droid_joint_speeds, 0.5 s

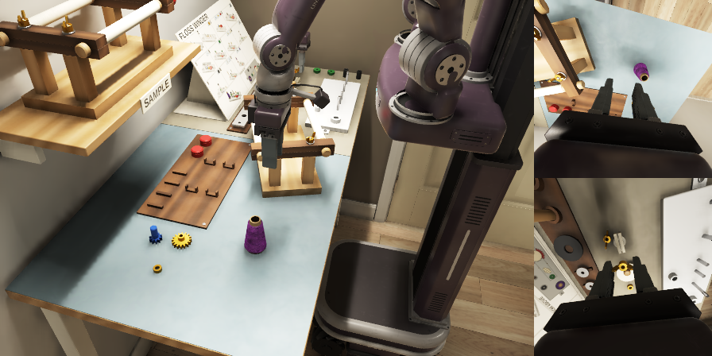R joints 24 34 42 72 -1 35 -109, 432 -358 71, -7 2 -100, -99 8 7, 35. L joints 30 13 21 115 0 30 -29, 339 348 199, 0 0 -100, 0 100 0, 36. Torso joints 736. Base. Camera 177 1026 700, 19 -76 -63, -97 -26 1

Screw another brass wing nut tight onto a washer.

[-0.49, -0.34, 0.03, 0.28, 0.00, 0.06, -0.38, 0.74, 0.00, 0.00, 0.00, 0.00, 0.00, 0.00, 0.00, 0.62, 0.000, 0.000, 0.000, 0.000]
